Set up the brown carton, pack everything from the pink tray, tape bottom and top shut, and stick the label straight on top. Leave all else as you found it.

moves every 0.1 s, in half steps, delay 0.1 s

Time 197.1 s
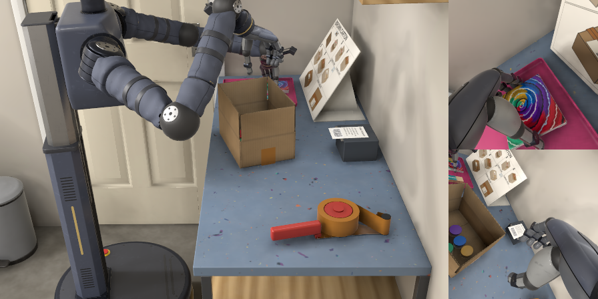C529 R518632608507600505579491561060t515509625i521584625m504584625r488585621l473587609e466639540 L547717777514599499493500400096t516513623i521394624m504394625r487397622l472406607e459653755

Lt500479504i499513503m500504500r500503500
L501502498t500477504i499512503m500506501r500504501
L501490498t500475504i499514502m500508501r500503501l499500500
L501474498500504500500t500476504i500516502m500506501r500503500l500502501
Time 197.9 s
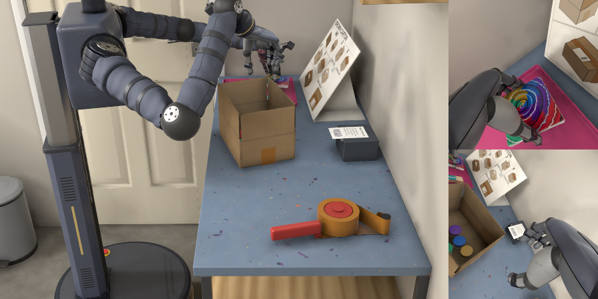C529 R518632608507600505579491561060t515509625i521584625m504584625r488585621l473587609e466639540 L546705771515599500470505405088t514504625i521402626m504401626r487402622l472403606e451647767

L481418401501554503500e477470534
L481422395499552502500t501483502i500512502m500503501r500504501e487472523
L480426392499550502500t501482501i500514501m500504500l500501501e495474513
L476430393497548503500e502476505
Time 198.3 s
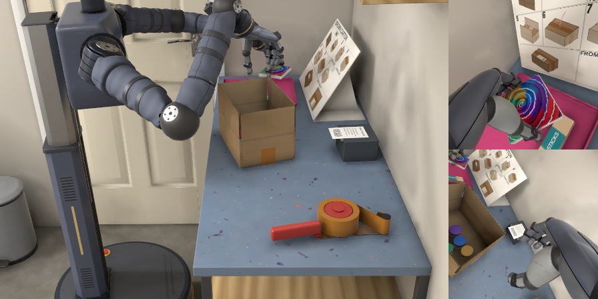C529 R518632608507600505579491561060t515509625i521584625m504584625r488585621l473587609e466639540 L542688750514599496436506424085t515502626i521402626m504402626r487403622l472403606e448641772

L475432390497546503500e509474499
L473436388497546503500
L474438386495546502500
L472442385495546502500
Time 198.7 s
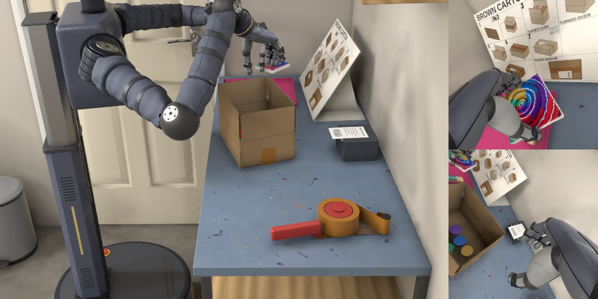C529 R518632608507600505579491561060t515509625i521584625m504584625r488585621l473587609e466639540 L537674726509599490414503450083t516501625i521404626m504403625r487404622l472405607e450637771

L470446384495546502500
L468450384496546500500e529480474
L467456383496548500500
L465458381496550500500
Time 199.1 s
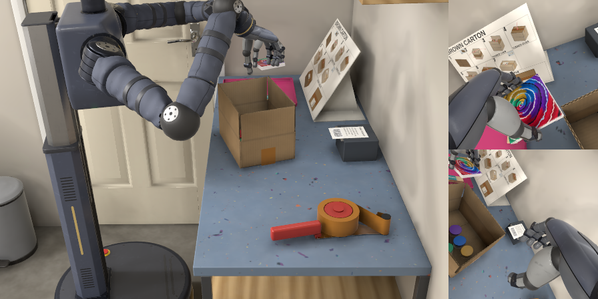C529 R518632608507600505579491561060t515509625i521584625m504584625r488585621l473587609e466639540 L531664704505599486403502478083t516501626i521404626m504403625r487404622l472405607e454634767

L464466380496552500500
L463472382496556500500
L461484385496560500500
L463494392498560499500e530498454
